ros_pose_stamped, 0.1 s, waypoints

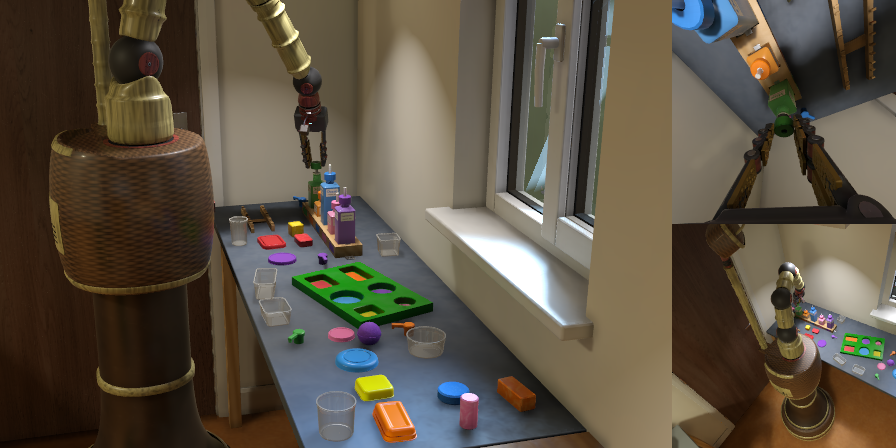R 587 307 961, 20 35 -92, -87 50 1, 31. Camera -247 -2188 1633, 32 89 -32, 94 -34 0
pose: {position: {x: 0.5869, y: 0.3067, z: 0.9614}, orientation: {x: -0.489, y: 0.848, z: 0.104, w: 0.176}}
gripper: {position: 0.0314}

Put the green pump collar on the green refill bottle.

pose: {position: {x: 0.5869, y: 0.3064, z: 0.9527}, orientation: {x: -0.488, y: 0.850, z: 0.100, w: 0.174}}
gripper: {position: 0.0240}
